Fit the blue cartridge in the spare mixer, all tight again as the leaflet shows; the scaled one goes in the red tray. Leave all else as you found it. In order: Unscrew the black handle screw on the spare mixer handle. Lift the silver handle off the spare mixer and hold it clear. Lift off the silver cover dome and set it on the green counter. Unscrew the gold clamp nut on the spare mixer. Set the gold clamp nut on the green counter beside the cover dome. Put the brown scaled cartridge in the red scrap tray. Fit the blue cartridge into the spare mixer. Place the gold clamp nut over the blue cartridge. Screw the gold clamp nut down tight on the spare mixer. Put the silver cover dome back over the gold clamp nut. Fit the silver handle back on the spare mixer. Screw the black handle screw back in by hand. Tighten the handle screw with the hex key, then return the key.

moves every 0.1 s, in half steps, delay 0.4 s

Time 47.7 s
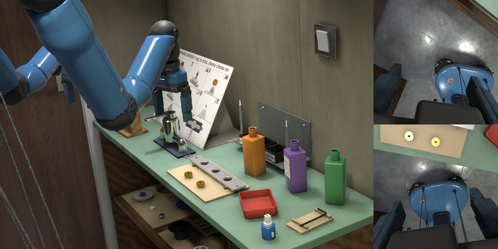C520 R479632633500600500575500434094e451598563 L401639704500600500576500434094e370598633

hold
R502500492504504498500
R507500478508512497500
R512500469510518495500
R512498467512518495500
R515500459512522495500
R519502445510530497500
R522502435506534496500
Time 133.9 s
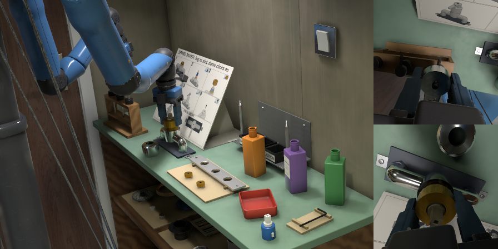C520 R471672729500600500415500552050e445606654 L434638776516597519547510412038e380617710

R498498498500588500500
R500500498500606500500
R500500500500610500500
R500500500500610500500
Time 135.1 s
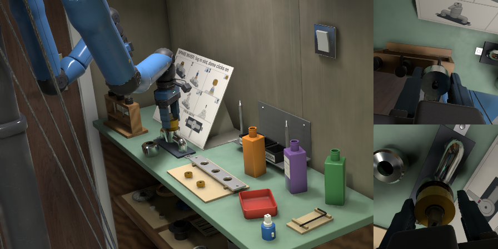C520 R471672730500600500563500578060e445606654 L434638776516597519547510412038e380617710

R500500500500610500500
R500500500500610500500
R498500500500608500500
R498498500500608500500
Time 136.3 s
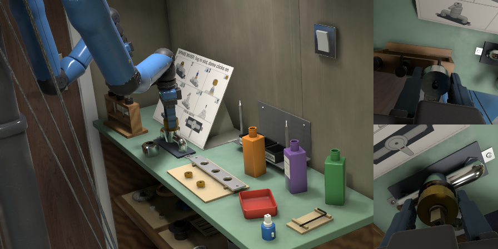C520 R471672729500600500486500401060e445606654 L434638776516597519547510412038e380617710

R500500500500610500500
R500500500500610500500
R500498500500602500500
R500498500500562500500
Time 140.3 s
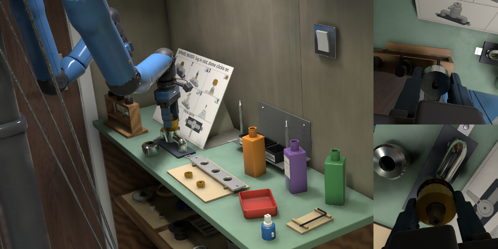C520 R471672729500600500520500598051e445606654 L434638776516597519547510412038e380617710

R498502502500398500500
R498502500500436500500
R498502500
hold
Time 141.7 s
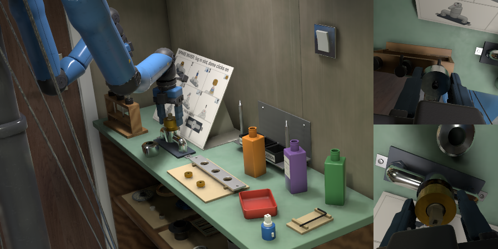C520 R471672729500600500415500552061e445606654 L434638776516597519547510412038e380617710

R500498500500608500500
R500500500500610500500
R500500498500610500500
R500500498500610500500
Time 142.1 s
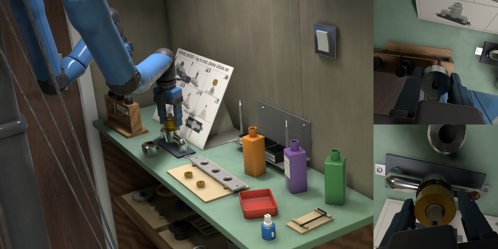C520 R471672730500600500446500584061e445606654 L434638776516597519547510412038e380617710

R500498500500610500500
R500500500500610500500
R498500500500608500500
R498500500500608500500
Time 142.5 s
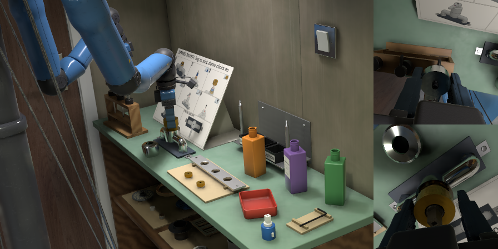C520 R471672729500600500516500599061e445606654 L434638776516597519547510412038e380617710

R500498500500610500500
R500498500500610500500
R500500500500610502500
R500500498500610502500
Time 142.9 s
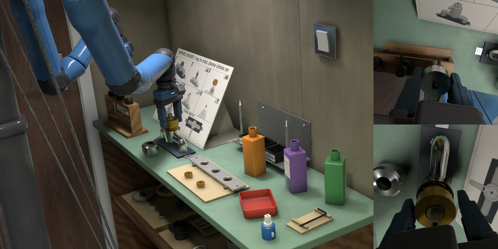C520 R471672729500600501583499555061e445606654 L434638776516597519547510412038e380617710

R500500498500610500500
R500500500500610500500
R500498500500610500500
R500498500500608500500
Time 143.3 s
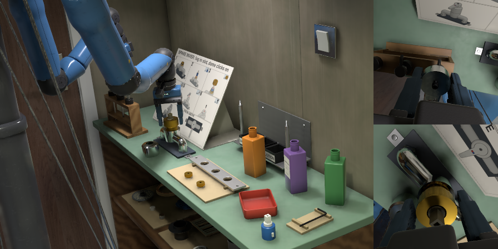C520 R471672729500600500597500475061e445606654 L434638776516597519547510412038e380617710

R500500500500608500500
R500500500500610500500
R500498500500610500500
R500498500500610500500
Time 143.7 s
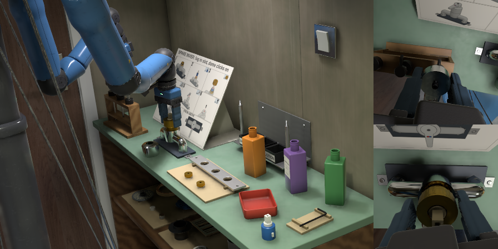C520 R471672729500600500546500411061e445606654 L434638776516597519547510412038e380617710

R498500500500610500500
R498500500500610500500
R500500500500610500500
R500500500500608500500
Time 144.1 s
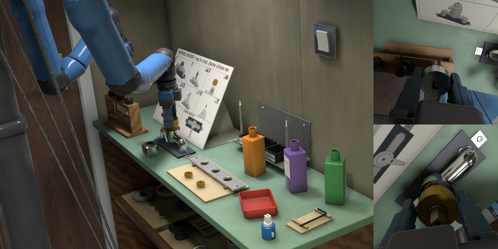C520 R471672729500600500466500406061e445606654 L434638776516597519547510412038e380617710

R500498498500608500500
R500498498500586500500
R500500500500542498500
hold
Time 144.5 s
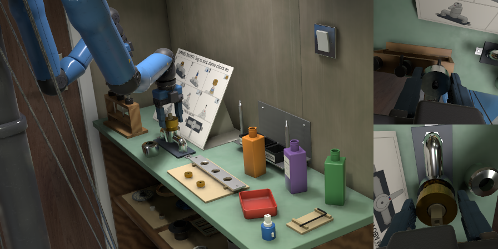C520 R471672730500600500404500472061e445606654 L434638776516597519547510412038e380617710

hold
R500498500500498500460
R500498500500498500460
R500500500500500500460
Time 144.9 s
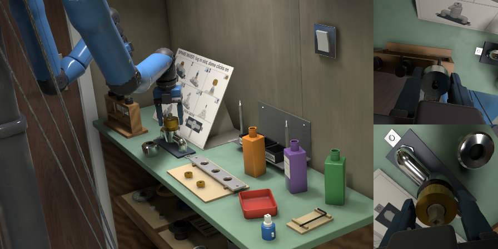C520 R471672729500600500401500511061e445606654 L434638776516597519547510412038e380617710

R500500498500500500460
R500500498500500500490
R500500498500500500490
R500500500500476500490
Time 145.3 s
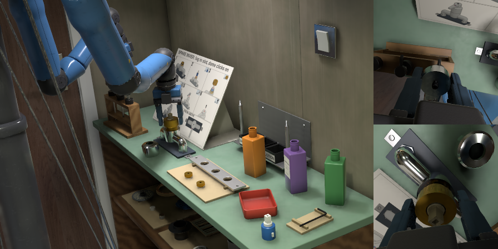C520 R471672730500600500401500510051e445606654 L434638776516597519547510412038e380617710

R500500500500432500500
R500500500500404500500
R500500500500394500500
R500500500500392502500
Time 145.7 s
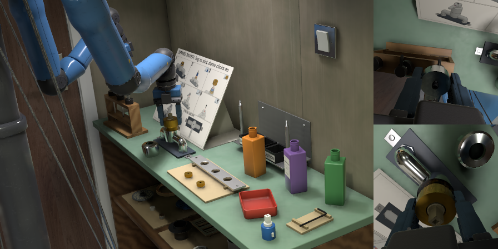C520 R471672730500600500400500503051e445606654 L434638776516597519547510412038e380617710

R502500500500394500500
R502500500500394500500
R502500500500392500500
R504500500500392500500
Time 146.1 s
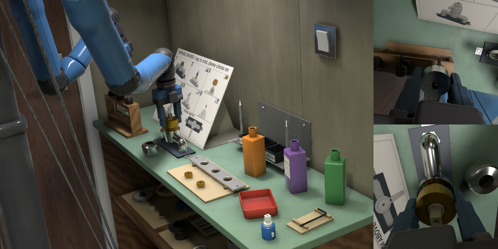C520 R470672729500600500426500433051e445606654 L434638776516597519547510412038e380617710

R504500502500394500500
R504500502500394500500
R504502502500394500500
R504502504500392500500
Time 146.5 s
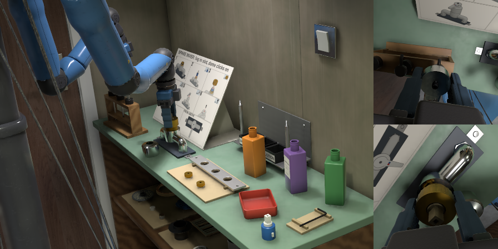C520 R470672729500600500508500400051e445606653 L434638776516597519547510412038e380617710

R504502504500392500500
R504502504500394500500
R502502506500394500500
R502502506500392500500
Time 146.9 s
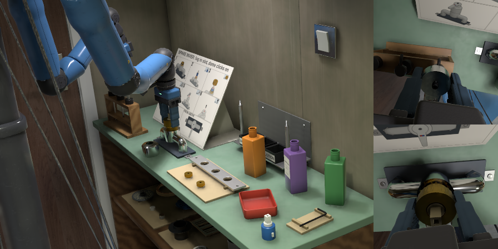C520 R470672729500600500578500438051e445606653 L434638775516597519547510412038e380617710

R502502506500392500500
R500502506500394500500
R500502506502394500500
R500502506502392500500
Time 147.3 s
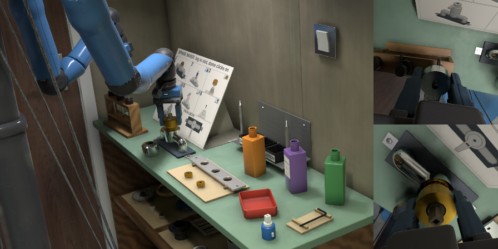C520 R471672729500600500599500514051e445606654 L434638775516597519547510412038e380617710

R498502506502392500500
R498500504500418500500
R498498504500460500500
R498496504
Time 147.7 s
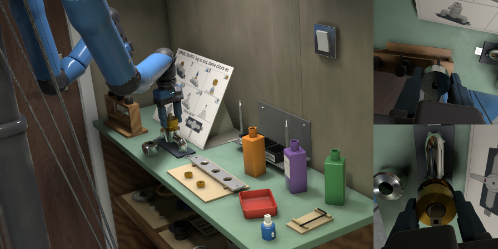C520 R471672729500600500558500581051e445606654 L434638776516597519547510412038e380617710

hold
hold
R498500504
R498502504502494500500
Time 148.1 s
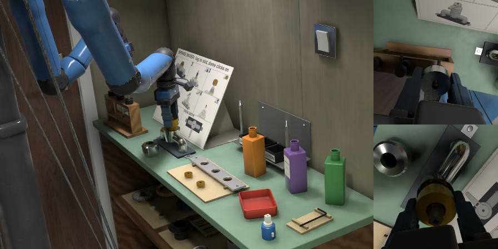C520 R471672729500600499533501594051e445606654 L434638776516597519547510412038e380618710

R498502504502462500500
R496502504502428500500
R496502502500412500500
R496502502500410502500
R496502502500408502500
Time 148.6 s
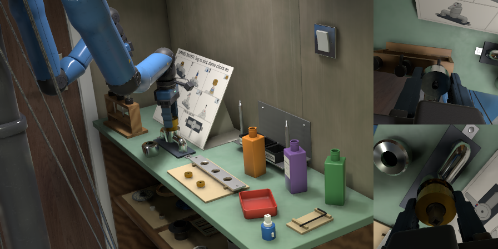C520 R471672729500600500521500598051e445606654 L434638776516597519547510412038e380617710

R498502502500414500500
R498500500500448500500
R498496500500482500500
hold
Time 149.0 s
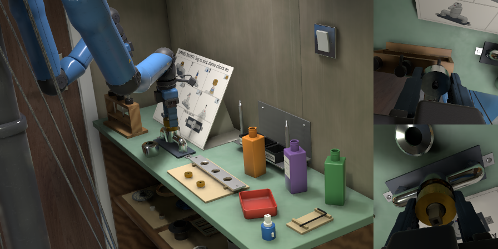C520 R471672729500600500448500585051e445606654 L434638776516597519547510412038e380617710

hold
hold
R498484500
R498470500
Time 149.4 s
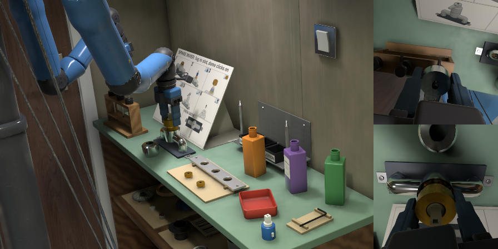C520 R471672729501600500435501576051e445606654 L434638776516597519547510412038e379618710

R498464500
R500468500500508502500
R500480500500546502500
R500492500500586500500
R500498498500604500500
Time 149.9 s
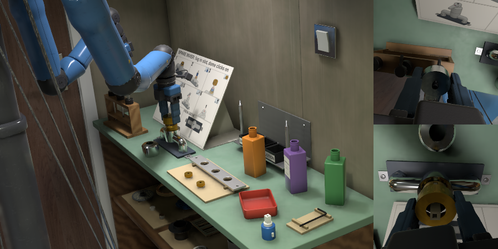C520 R471668729501600500436500576051e445606654 L434638776516597519547510412038e380617710

R500500498500606500500
R500500500500608500500
R500498500500608500500
R500498500500608500500
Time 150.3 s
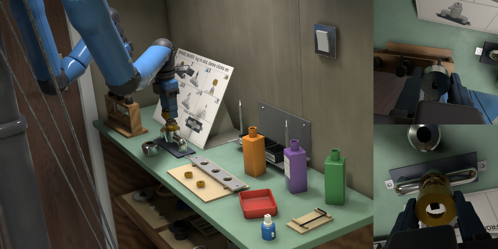C520 R471664730500600500474500597051e445606653 L434638776516597519547510412038e380617710

R500500500500608500500
R500500500500608500500
R498498500500608500500
R498498498500608500500
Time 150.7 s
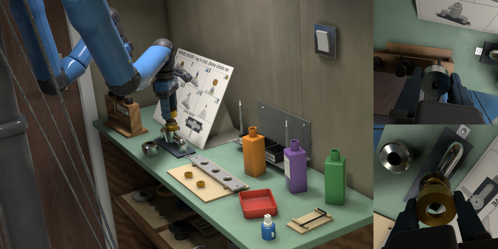C520 R471664729500600500553500585051e445606653 L434638776516597519547510412038e380617710

R498494496500602500500
R495474486500578502500
R492456469500552502500
R484468443500538500500
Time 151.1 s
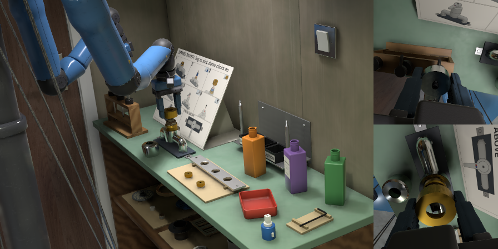C520 R471664730500600500598499519051e445606653 L434638776516597519547510412038e380617710

R477490420500536500500
R474502410498536500500
R475506416498536500500
R480520431500536500500
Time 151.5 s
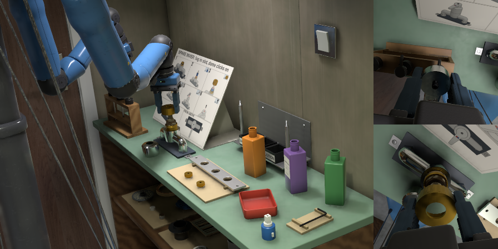C520 R469658723500600501593500463051e443610647 L434638776516597519547510412038e380617710

R485538447500536500500
R490558469498536502500
R495576486498536502500
R498586496500536500500
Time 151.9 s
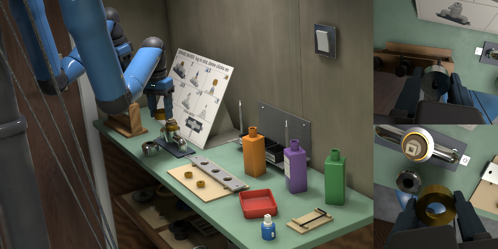C520 R463660705500600501579500439051e437616630 L434638776516597519547510412038e380617710

R500588500502534498500
R500586500502526498500
R500578500502518500500
R500554500
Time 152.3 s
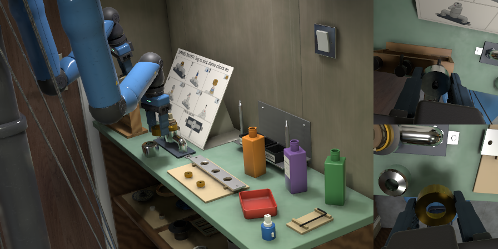C520 R462676701500600499559500419051e436617626 L434638776516597519547510412038e380617710

R500530500500502500500
R500512500
hold
hold
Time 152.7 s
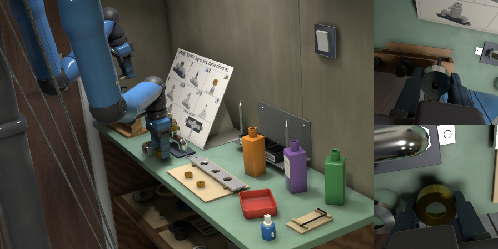C520 R462692701500600500547500412051e436617627 L434638776516597519547510412038e380617710

R500502498500500500513
hold
hold
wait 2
R500500500
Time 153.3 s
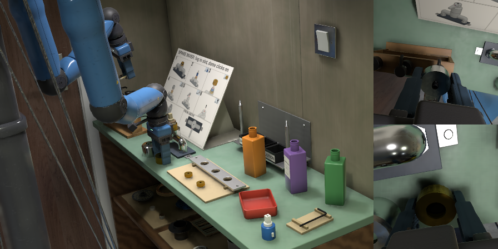C520 R462694701500600500546500411051e436616627 L434638776516597519547510412038e380617710

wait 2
R500460500
R500418500
R500404500
R500404500
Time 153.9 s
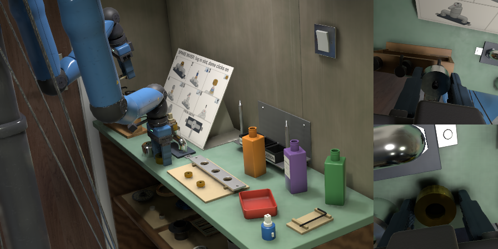C520 R462694701500600500546500411064e436616627 L434638776516597519547510412038e380617710

R500404502
R501408510498500500493
R510424535
R518444561500500500484
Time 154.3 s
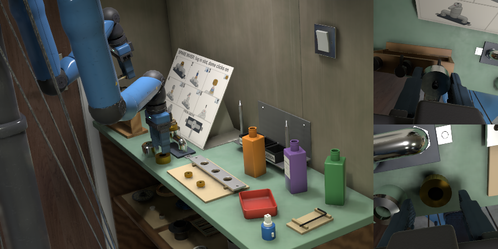C520 R462678701500600501546500411064e435617625 L434638776516597519547510412038e380617710

R523470580
R526490590500500500492
R526496592
R525498584500500500500
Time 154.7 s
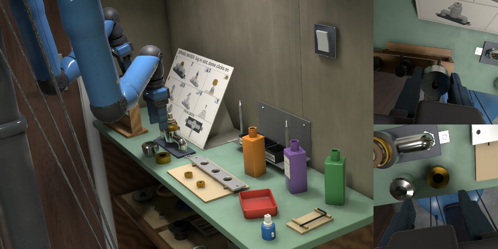C520 R464659708500600501546500411048e438615634 L434638776516597519547510412038e380617710

R515498551
R505498516
hold
hold
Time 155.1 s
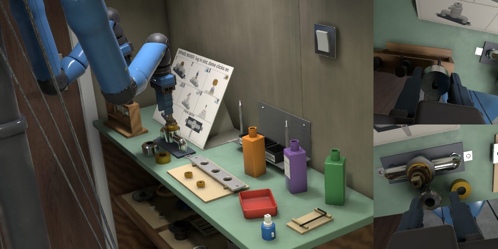C520 R469657725500600500546500411040e444607652 L434638776516597519547510412038e380617710

hold
R500518500500500500486
R500538500
R500542500
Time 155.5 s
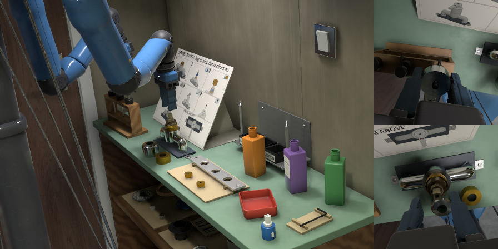C520 R471657729500600500546500411040e445606654 L434638776516597519547510412038e380617710

R500532500
R498518498
hold
hold
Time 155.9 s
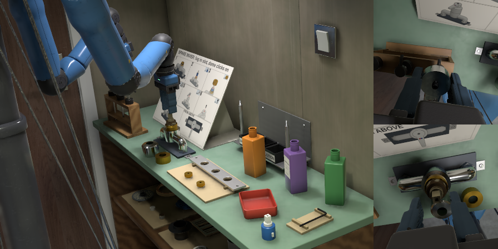C520 R471664729500600500546500411040e445606654 L434638776516597519547510412038e380617710

R500498500500500500474
hold
hold
hold
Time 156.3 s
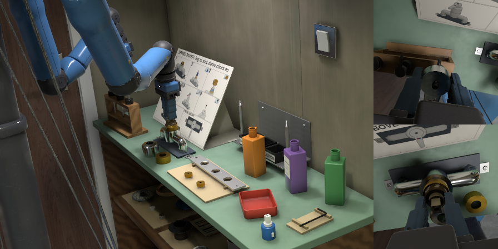C520 R471666729500600500546500411026e445606653 L434638776516597519547510412038e380617710

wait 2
R500482500
R500464500
R500452500500498500500
R502446494500494500500
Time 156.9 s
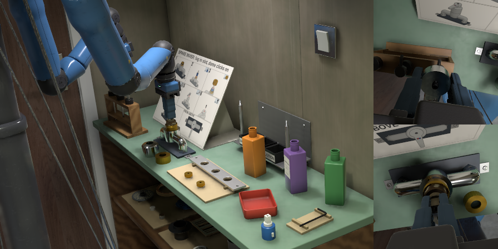C520 R471666729500600500546500411011e445606654 L434638776516597519547510412038e380617710

R518458461500484500500
R537474426500476500500
R544490407500474500500
R546498403498474500500
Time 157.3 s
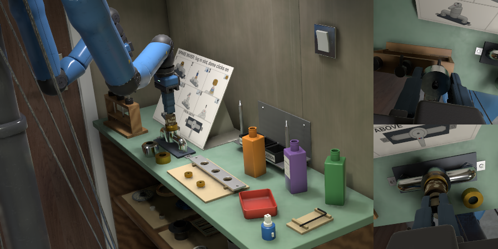C520 R471658729500600500547500412011e445606653 L434638776516597519547510412038e380617710

R548500403498474500500
R548500403500474498500
R546502405502476498500
R546502405502476496500
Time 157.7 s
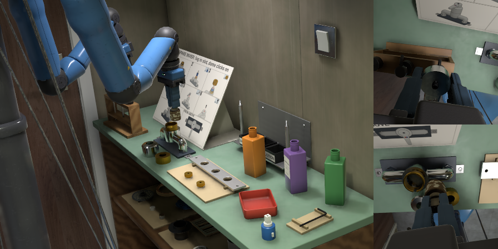C520 R478653713500600501562501421011e445612640 L434638776516597519547510412038e380617710

R548500403500474496500
R548500403500474496500
R548502403498474496500
R548502403498474496500
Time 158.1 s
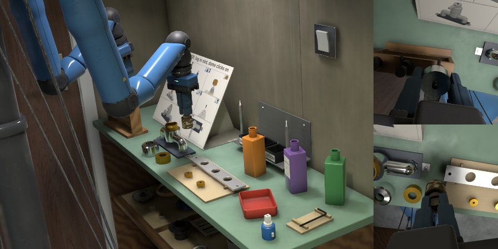C520 R488653692501600502576501435011e442616627 L434638776516597519547510412038e380617710

R548500405498476496500
R548500405496476498500
R548500403496474498500
R548500403496474498500
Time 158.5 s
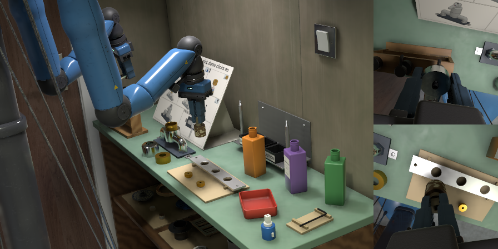C520 R498653671503600503587499451011e439617618 L434638776516597519547510412038e380617710

R548502403496476498500
R548502403496476498500
R546500403496474498500
R546500403496474500500
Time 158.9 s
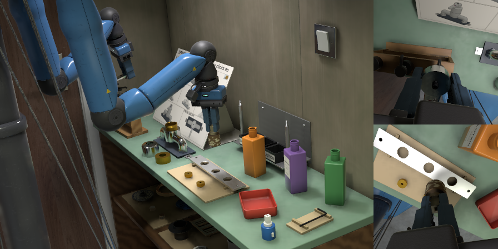C520 R508653650504600503595497468011e438618614 L434638776516597519547510412038e380617710

R548500403496474502500
R548500403496476502500
R548500403496476502500
R546504405496474502500
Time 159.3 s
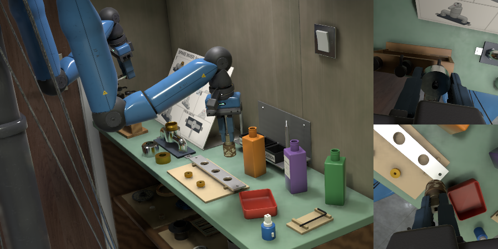C520 R519653626504600502599496489011e441617613 L434638776516597519547510412038e380617710

R539524418498472502500
R530542436500474504500
R518530463498484502500
R507510486498494500500
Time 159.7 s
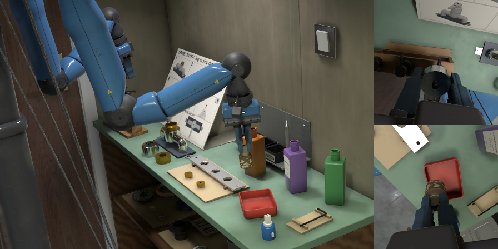C520 R528653608502600501600498506011e451616610 L434638776516597519547510412038e380617710

hold
hold
R494530528
R489560551
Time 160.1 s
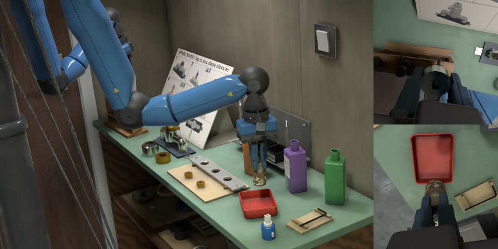C520 R533659596500600500598500521011e455615607 L434638776516597519547510412038e380617710

R489570547
R492566530
R497556514500500498500
R498546504
